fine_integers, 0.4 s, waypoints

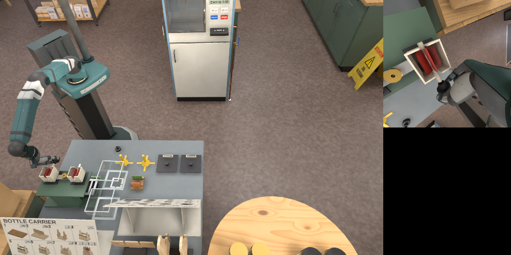R 425 -448 954, 20 70 -68, -61 -45 -65, 18, tips 15 23 124, 15 69 125, 7 44 63. Base. Camera 1501 -547 2067, -43 48 -76, 79 61 -5
42508,-44788,95406,-21545,8666,1030,1850,1518,2304,12407,1508,6899,12520,661,4408,6338,0,0,0

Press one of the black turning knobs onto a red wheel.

43155,-45606,95554,-21596,8836,934,356,1667,4202,11917,1769,5057,11972,659,4410,6329,9,0,-1
